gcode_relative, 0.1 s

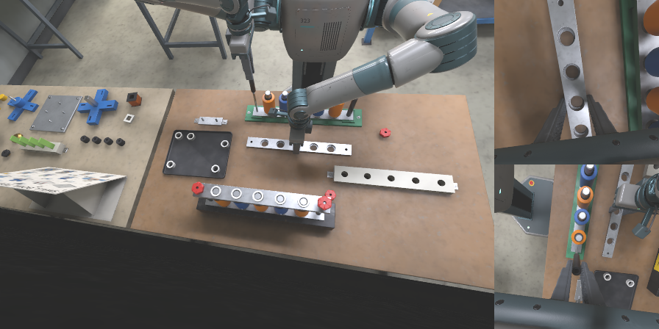R 397 -222 244, 0 0 -100, 100 1 0, 17. L 539 -44 16, 0 0 -100, -100 0 0, 44. Base. Camera 964 -33 844, -36 -21 -91, -17 97 -16

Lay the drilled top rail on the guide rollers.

T1 G91 G1 X0.2 Y0.3 Z-2.5 A0.0 B0.0 C0.0 S0.4
T2 G91 G1 X0.0 Y0.0 Z0.0 A0.0 B0.0 C0.0 S33.6
